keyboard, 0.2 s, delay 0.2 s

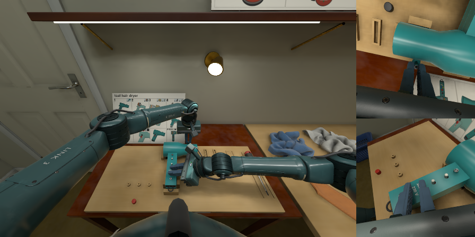R -24 474 257, -79 57 22, 26 0 96, 14. L 54 480 427, 4 100 0, -100 4 2, 8. Base. Head 0 38. Camera 1288, 0 61 79, 100 0 0

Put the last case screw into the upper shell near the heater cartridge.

L> x8
